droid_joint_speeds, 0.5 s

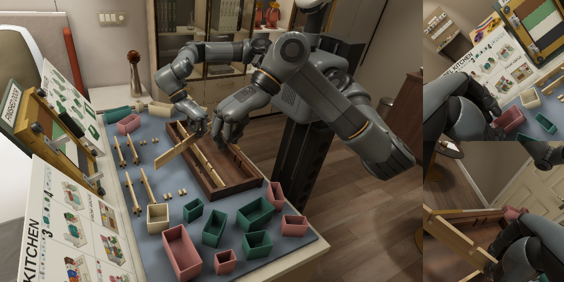R joints 72 49 -60 100 122 -76 -63, 485 -4 128, -5 6 -100, -55 83 8, 0, tips 16 38 123, 24 55 125, 6 54 124, -14 43 56. L joints 40 71 -7 120 68 -97 41, 553 303 310, 0 0 -100, -100 0 0, 15, tips 17 -31 123, 25 -63 124, 6 -63 125, -13 -41 66. Torso joints 665. Base. Camera 826 705 632, -41 -72 -56, -89 45 7

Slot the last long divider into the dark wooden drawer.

[0.10, -0.18, -0.04, -0.13, 0.13, -0.42, -0.48, 1.00, 0.000, 0.000, 0.000, 0.000, 0.000, 0.000, 0.000, 0.000, 0.000, 0.000, 0.000, 0.000, 0.02, 0.00, 0.00, -0.01, 0.01, -0.01, 0.00, 0.83, 0.000, 0.000, 0.000, 0.000, 0.000, 0.000, 0.000, 0.000, 0.000, 0.000, 0.000, 0.000, -0.006, 0.000, 0.000, 0.000]
